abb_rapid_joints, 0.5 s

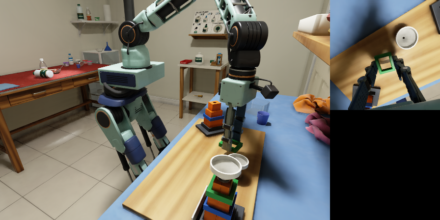R joints -3 57 -48 90 47 55 -41, 516 -262 69, -1 -2 -100, -32 -95 2, 44. Torso joints 375. Camera 547 -771 369, -40 83 -39, 90 43 -2
MoveAbsJ [-3.0,56.8,-47.5,89.7,47.4,55.1,-40.9], vmax, fine, tool0;
g_MoveTo 43.8;
Set_torso [375.0];

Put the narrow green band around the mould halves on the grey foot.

MoveAbsJ [-12.6,39.3,-48.1,102.9,34.5,54.3,-68.2], vmax, fine, tool0;
g_MoveTo 34.1;
